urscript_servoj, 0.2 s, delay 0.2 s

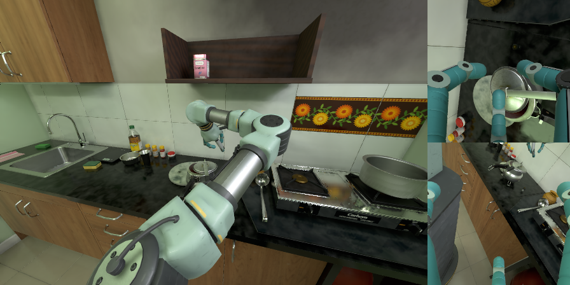R joints 57 44 -13 127 -81 92 -124, 330 -106 403, -12 94 -32, 99 8 -13, 142, tips 0 -82 147, 71 41 147, -71 41 147. L joints 108 9 80 101 70 114 115, 433 620 320, 55 21 -81, -3 -96 -28, 41, tips 0 34 146, 22 -13 145, -22 -13 145. Torso joints 455. Camera 74 79 617, 48 78 -40, 85 -52 0
servoj([0.9966, 0.7731, -0.2311, 2.2122, -1.4073, 1.5973, -2.1640]) # right
rq_move(0) # right
set_thumb([0.000, -0.082, 0.147]) # right
set_index([0.071, 0.041, 0.147]) # right
set_middle([-0.071, 0.041, 0.147]) # right
servoj([1.8888, 0.1573, 1.3929, 1.7662, 1.2139, 1.9959, 2.0132]) # left
rq_move(181) # left
set_thumb([0.000, 0.034, 0.146]) # left
set_index([0.022, -0.013, 0.145]) # left
set_middle([-0.022, -0.013, 0.145]) # left
set_torso([0.455])

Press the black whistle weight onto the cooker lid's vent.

servoj([1.6726, 0.1571, 1.3952, 1.5029, 1.3273, 1.8973, 2.0703]) # left
rq_move(165) # left
set_thumb([0.000, 0.033, 0.147]) # left
set_index([0.029, -0.016, 0.147]) # left
set_middle([-0.029, -0.016, 0.147]) # left
